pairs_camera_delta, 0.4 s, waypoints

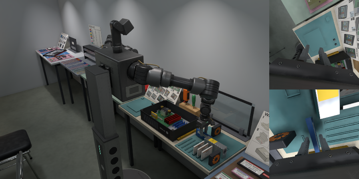R 493 314 1612, 6 91 42, -83 28 -49, 34. L -8 -55 2084, 7 90 42, 99 -3 -11, 33. Base. Camera 1054, -7 -91 -42

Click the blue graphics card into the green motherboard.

R: position x=+0 y=+7 z=+3 rotation rx=+0.1 ry=+0.0 rz=-0.1 | L: position x=+0 y=+0 z=+0 | base forward=+0 left=+0 turn_left=+0.0
